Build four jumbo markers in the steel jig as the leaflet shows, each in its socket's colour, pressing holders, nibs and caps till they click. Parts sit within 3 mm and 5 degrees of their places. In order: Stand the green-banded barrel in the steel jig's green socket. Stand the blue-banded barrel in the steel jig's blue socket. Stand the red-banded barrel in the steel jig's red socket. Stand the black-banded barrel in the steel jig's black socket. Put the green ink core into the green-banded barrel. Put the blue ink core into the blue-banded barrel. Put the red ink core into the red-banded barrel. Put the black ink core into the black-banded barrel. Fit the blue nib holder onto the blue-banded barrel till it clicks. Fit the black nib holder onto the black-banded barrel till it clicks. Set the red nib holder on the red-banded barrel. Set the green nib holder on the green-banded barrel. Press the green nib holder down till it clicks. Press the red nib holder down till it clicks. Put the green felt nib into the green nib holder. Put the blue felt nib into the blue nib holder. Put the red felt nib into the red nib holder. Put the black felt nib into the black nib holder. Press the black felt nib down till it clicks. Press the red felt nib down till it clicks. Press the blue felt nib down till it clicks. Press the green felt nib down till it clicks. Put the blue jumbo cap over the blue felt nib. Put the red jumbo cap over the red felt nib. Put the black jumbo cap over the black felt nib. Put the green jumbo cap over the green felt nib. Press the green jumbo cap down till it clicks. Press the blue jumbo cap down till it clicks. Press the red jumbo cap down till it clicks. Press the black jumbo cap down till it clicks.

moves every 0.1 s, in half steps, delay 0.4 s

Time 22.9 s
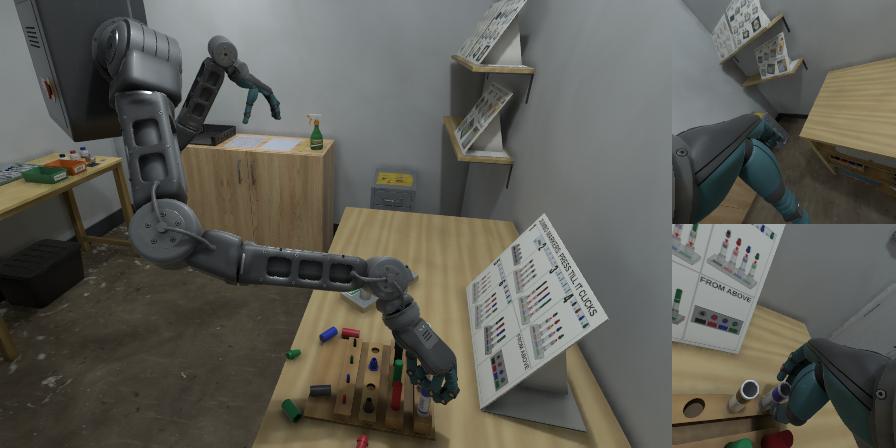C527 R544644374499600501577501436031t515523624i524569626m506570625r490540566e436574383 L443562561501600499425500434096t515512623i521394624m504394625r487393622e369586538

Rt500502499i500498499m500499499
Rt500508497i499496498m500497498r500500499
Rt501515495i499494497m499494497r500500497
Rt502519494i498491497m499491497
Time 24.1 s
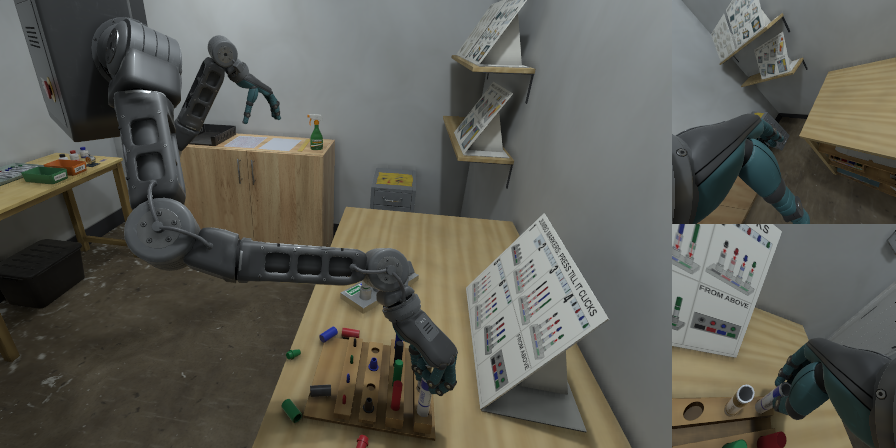C527 R544638374499600501577501436014t515532624i524560625m506561625r490540561e435573381 L443562561501600499425500434096t515512623i521394624m504394625r487393622e369586538

R493424560500488502500r499501499
R492454590500482502500
R490480608500480500500
R488496614500478500500e508506508
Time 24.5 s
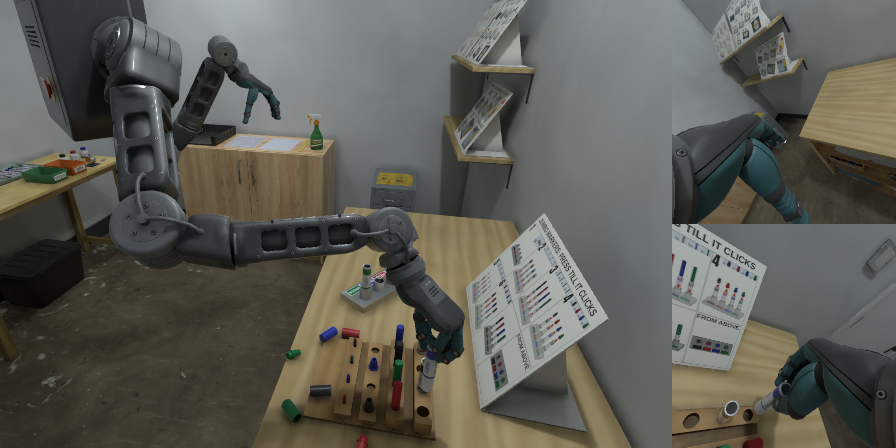C527 R544619374499600500577501436014t515532624i524560625m506561625r490541557e434569376 L443562561501600499425500434096t515512623i521394624m504394625r487393622e369586538

R488502614500476500500e512504506
R490504614500474500500e516504508
R488504614502474500500e518506512
R488504614502474500500e522504514
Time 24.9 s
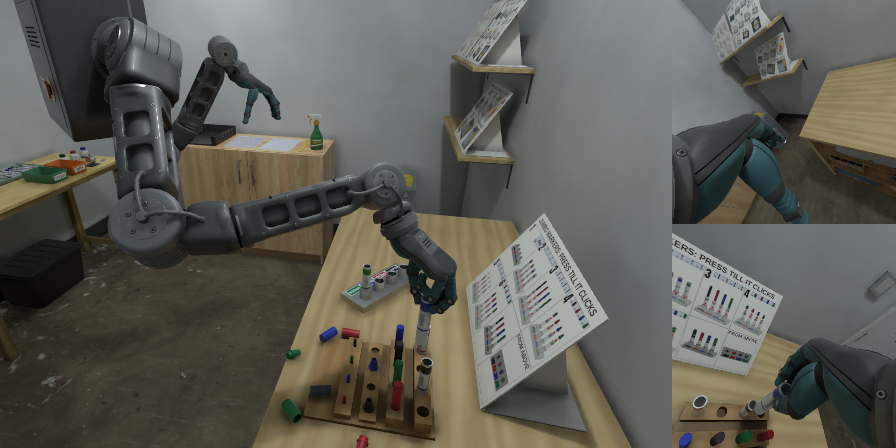C527 R542608391499600500584501445014t515532624i524560625m506561625r489542556e435568376 L443562561501600499425500434096t515512623i521394624m504394625r487393622e369586538

R488506614500472500500
R490506616500472500500
R488508614502472500500
R488508614502472498500
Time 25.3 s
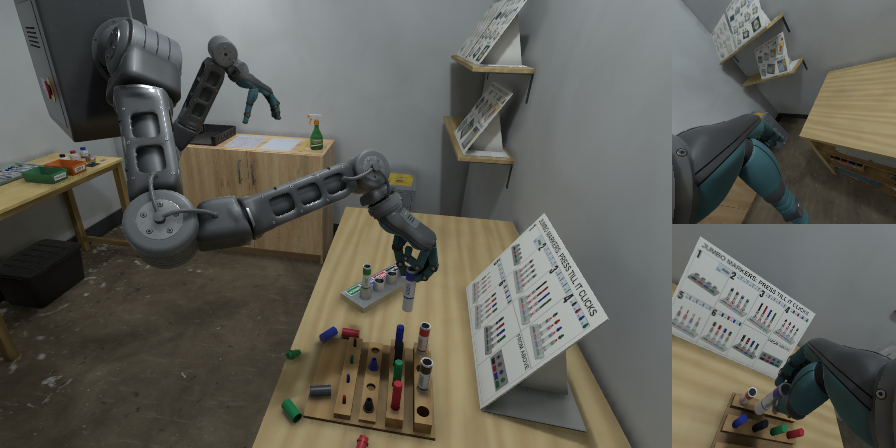C527 R539608415499600500592500461014t515532624i524560625m506561625r489542556e438569378 L443562561501600500425500434096t515512623i521394624m504394625r487393622e369586538

R488514614500474498500t500517495r500501499
R490522612500476500500
R490534606502478500500
R490548596502480500500
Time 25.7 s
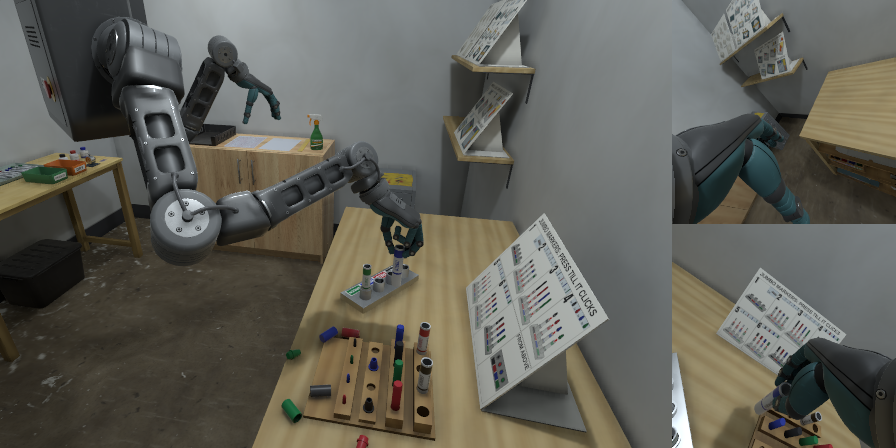C527 R536609439500600500598500480014t515532624i524560625m506561625r489542556e444571383 L443562561501600500425500434096t515512623i521394624m504394625r487393622e369586538

R491558576502482500500
R495562548500486500500
R498556522500492500500e498508512
R498542508
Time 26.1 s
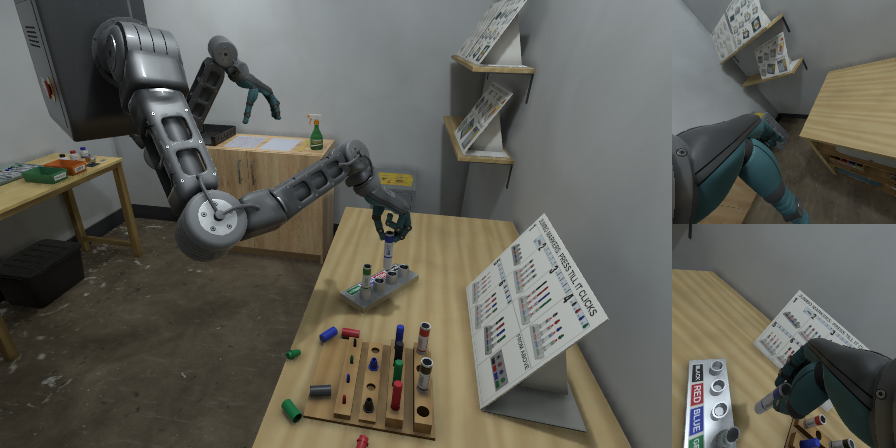C527 R534614462501600500600499498014t514532624i524559625m506562625r489543555e450574392 L443562561501600500425500434096t515512623i521394624m504394625r487393622e369586538

R500526500502498500500
hold
R500502498
Rt502517494
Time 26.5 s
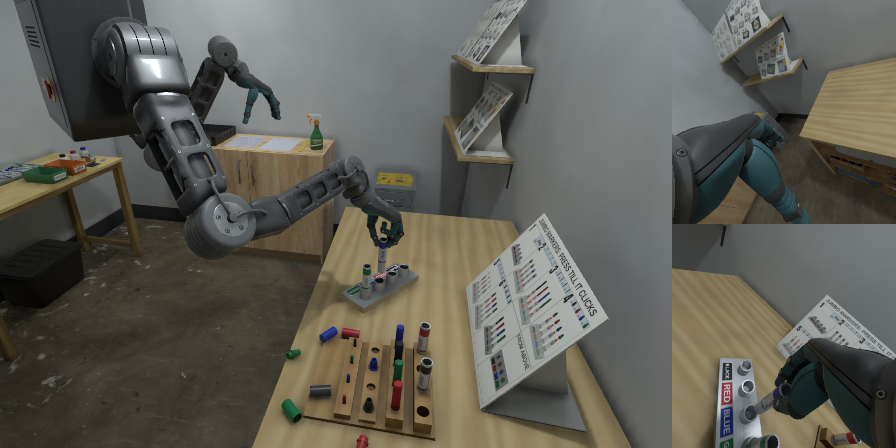C527 R533626474501600500600499508014t514532624i524559625m506562625r489543555e451578399 L443562561501600500425500434096t515512623i521394624m504394625r487393622e369586538

hold
hold
R500504502
R500508502500500502500
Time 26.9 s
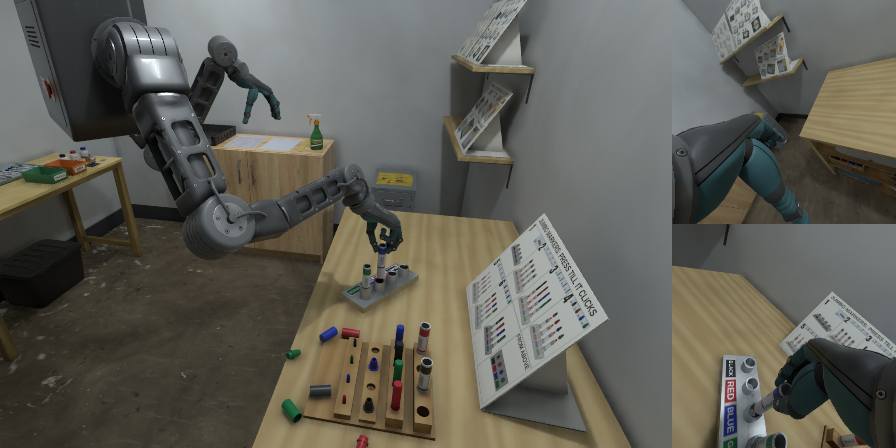C527 R532629474501600500600499509014t514532624i524559625m506562625r489543555e451578399 L443562561501600499425500434096t515512623i521394624m504394625r487393622e369586538

R500510502
R500510500
R500512500
R498514500
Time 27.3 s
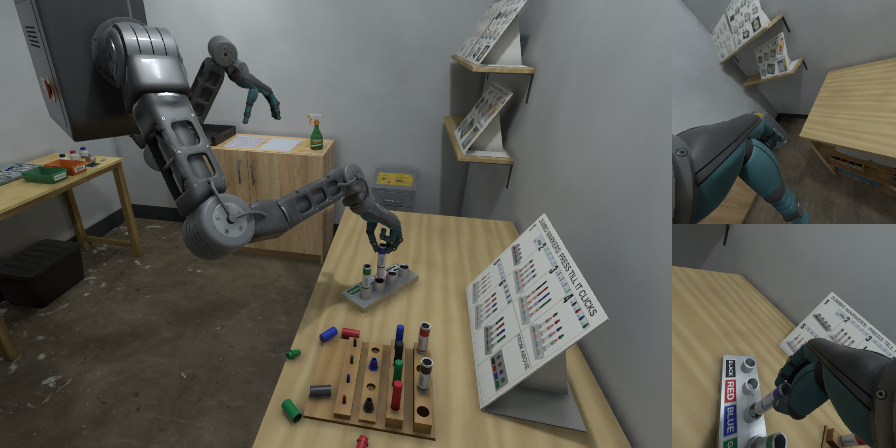C527 R532629474501600500600499509013t514532624i524559625m506562625r489543555e451578399 L443562561501600499425500434096t515512623i521394624m504394625r487393622e369586538

R500514500
R500516500
R500520500
R500526500
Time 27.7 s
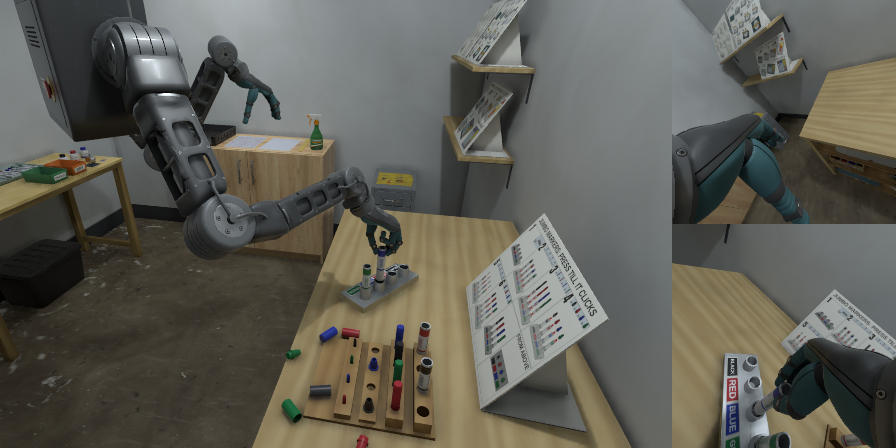C527 R532632474500600500600500509013t514532624i524559625m506562625r489543555e451579399 L443562561501600499425500434096t515512623i521394624m504394625r487393622e369586538

R500526500
R500520500
R500514500
R500510500
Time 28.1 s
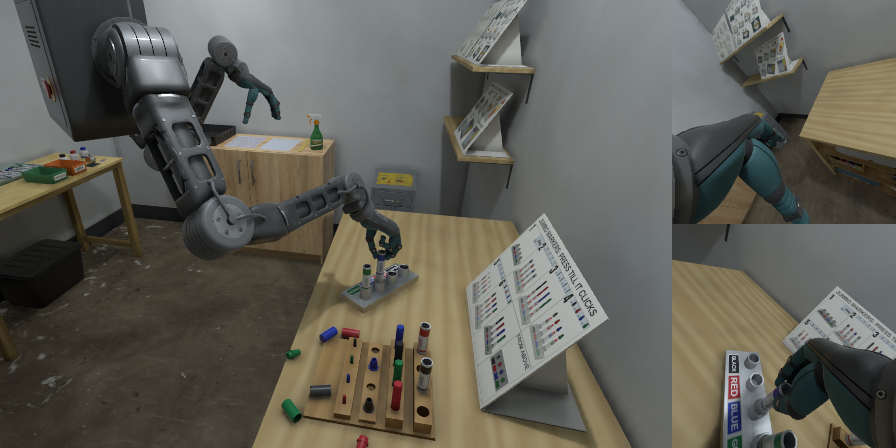C527 R532635474500600500600500509013t514532624i524559625m506562625r489543555e450580400 L443562561501600499425500434096t515512623i521394624m504394625r487393622e369586538

hold
hold
hold
Rt503517495
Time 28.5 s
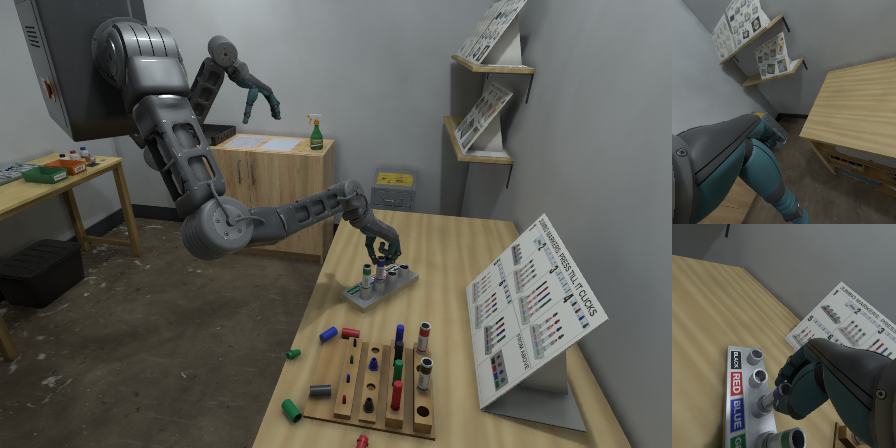C527 R532640474500600500600500509013t514532624i524559625m506562625r489543555e449580401 L443562561501600499425500434096t515512623i521394624m504394625r487393622e369586538

hold
hold
Rt501509498i499495499m500496499
Rt499500500i500499500m500500501
Rt499498500i500502500m500502500
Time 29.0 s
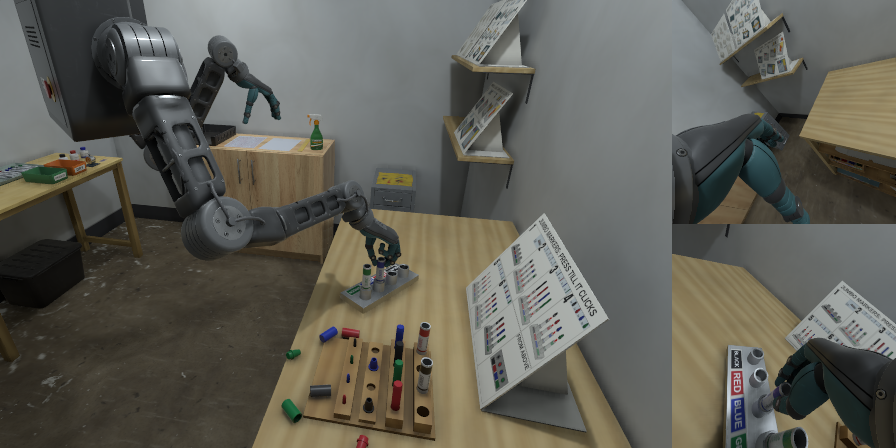C527 R532640474500600500600500509013t515532624i524559625m506562625r489543555e449581401 L443562561501600499425500434096t515512623i521394624m504394625r487393622e369586538

Rt500496499i500504499m500504499
Rt500492499i500511499m500509499r500499503
Ri500510500m500508500r500499505
Rt500496500i500506500m500504500r500499505
